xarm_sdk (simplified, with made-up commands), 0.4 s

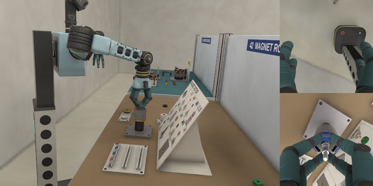R 292 -450 991, 0 0 -100, 100 -1 0, 10, tips 19 -13 130, 19 13 131, -19 4 128, -19 -7 128. L 310 350 1076, 0 0 -100, 0 -100 0, 112, tips 19 66 131, 19 -66 131, -19 -66 131, -19 66 131. Base. Camera -195 -1451 1314, 42 88 -23, 91 -42 5
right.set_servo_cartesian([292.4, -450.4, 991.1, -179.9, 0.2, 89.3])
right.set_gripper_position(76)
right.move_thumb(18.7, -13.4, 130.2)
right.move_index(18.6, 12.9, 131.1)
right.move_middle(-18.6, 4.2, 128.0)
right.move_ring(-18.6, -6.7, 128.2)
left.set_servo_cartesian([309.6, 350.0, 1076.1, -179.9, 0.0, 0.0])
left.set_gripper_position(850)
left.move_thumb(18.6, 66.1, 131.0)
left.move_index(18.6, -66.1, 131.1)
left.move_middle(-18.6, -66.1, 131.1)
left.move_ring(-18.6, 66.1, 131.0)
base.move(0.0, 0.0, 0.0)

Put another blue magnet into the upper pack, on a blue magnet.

right.set_servo_cartesian([292.3, -449.6, 988.1, -179.9, 0.2, 89.2])
right.set_gripper_position(0)
right.move_thumb(18.7, -3.4, 126.2)
right.move_index(18.6, -5.2, 122.1)
right.move_middle(-18.6, -5.8, 122.0)
right.move_ring(-18.6, 4.3, 122.2)
left.set_servo_cartesian([309.5, 349.9, 1076.1, -179.9, 0.1, 0.0])
